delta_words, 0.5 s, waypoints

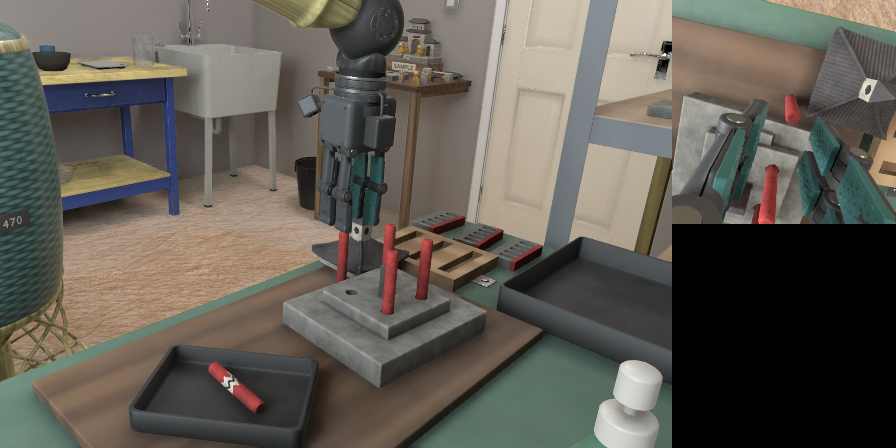R 31 255 720, -2 100 1, 75 1 67, 36. Camera 387, 2 36 93, 100 -5 0

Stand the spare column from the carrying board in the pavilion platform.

R right 3 down 40 away 4 tipnear 1 tipright 1
